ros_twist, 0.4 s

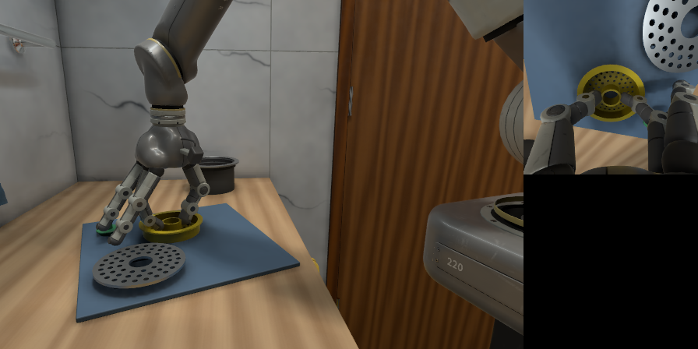R 411 -428 37, 2 -5 -100, 95 31 0, 30, tips 0 -27 175, 30 109 170, 0 26 178, -30 112 167. Base. Camera 463 189 262, -34 -91 -23, -94 35 0

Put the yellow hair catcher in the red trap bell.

twist: {linear: {x: 0.000, y: 0.000, z: 0.014}, angular: {x: 0.00, y: 0.00, z: 0.00}}
gripper: {position: 0.015}
thumb: {thumb_x: 0.000, thumb_y: 0.000, thumb_z: 0.000}
index: {index_x: 0.000, index_y: -0.020, index_z: 0.012}
middle: {middle_x: 0.000, middle_y: 0.000, middle_z: 0.000}
ring: {ring_x: 0.000, ring_y: -0.022, ring_z: 0.014}
cmd_vel: {linear: {x: 0.000, y: 0.000}, angular: {z: 0.000}}
